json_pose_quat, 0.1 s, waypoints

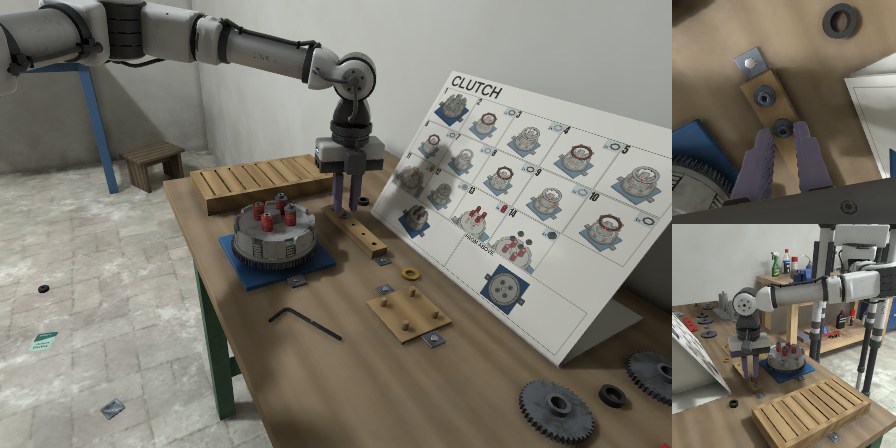R 711 -284 44, 0 0 -100, 55 -84 -1, 19. Base. Camera 71 -459 392, 83 25 -51, 31 -95 5
{"arm": {"position": [0.711, -0.284, 0.044], "rotation": [0.002, -0.958, -0.286, 0.002], "gripper": 0.019}, "base": [0.000, 0.000, 0.000]}

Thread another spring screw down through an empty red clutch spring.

{"arm": {"position": [0.711, -0.284, 0.038], "rotation": [0.001, -0.959, -0.283, -0.001]}}
